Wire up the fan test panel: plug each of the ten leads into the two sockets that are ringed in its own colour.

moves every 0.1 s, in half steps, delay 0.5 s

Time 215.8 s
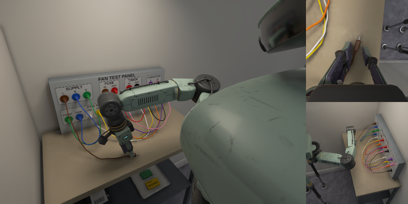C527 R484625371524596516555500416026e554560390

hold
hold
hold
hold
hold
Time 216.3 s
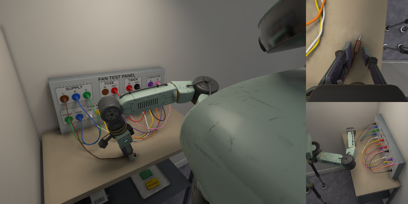C527 R484629371524596516555500416026e554562390

hold
hold
hold
hold
R500474500
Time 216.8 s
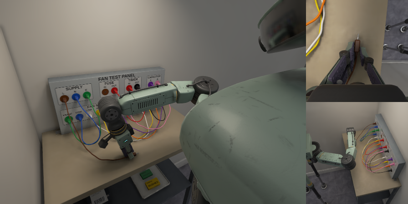C527 R484629371524596516555500416013e554562390

R499446502500498500500
R493420514500484500500e507466486
R481406529500466500500e503464484
R470408549500448500500
R462420561501438498500
R460430564501434498500
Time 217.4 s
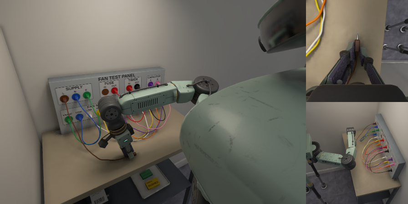C527 R484627371524596516555500416012e554561390

R458430566502432501500
R457430568502432501500e494498500
R456432571502432501500e492496499
R453438573504432501500e487502502
R453444574504432501500e482506504
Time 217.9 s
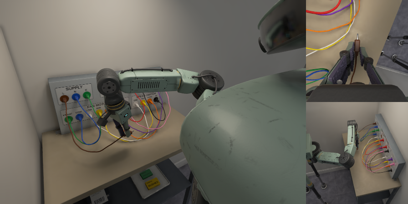C527 R478605380518596523579500439012e555555388

R449452578502432501500e477508505
R449460579502434501500e471508505
R449476579502438501500e468514506
R456494569504448501500e469518508
R471518547504466501500e486524510
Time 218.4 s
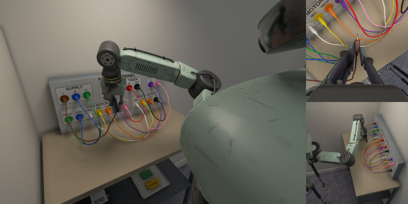C527 R467587398501596529600500497012e552555388

R486534521502482501500e501524509
R494528504
hold
hold
R500500500
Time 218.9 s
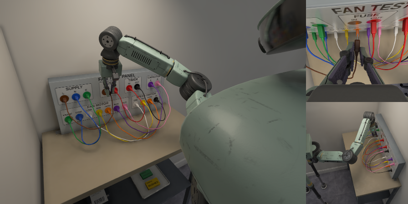C527 R454578418485596525586500550012e544558390

hold
hold
R497500503
R495500507
R495500509
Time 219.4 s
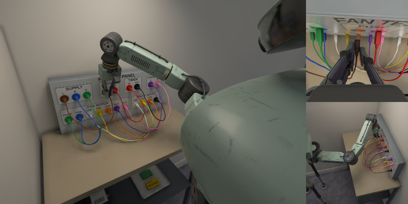C527 R452583421483595525582500557012e544562391

R495500509
R493500508
R495500509
R495500509
R495500509502498501500
R492502510503500503500
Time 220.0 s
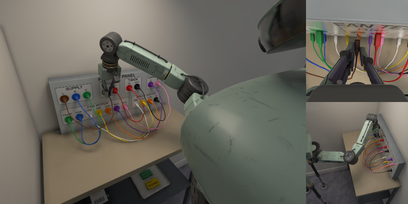C527 R452583422483595525582500557012e543562391

R492502510505500504500
R492502512505500504500
R492502512507500505500
R492502512507500505500
R491504514
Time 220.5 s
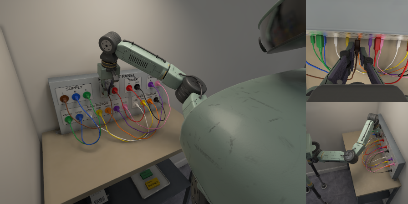C527 R451583424483596524582500557012e541562391

R491504514505500504500
hold
R492504510501500503500
R495502507498500499500
R499500502496500499500
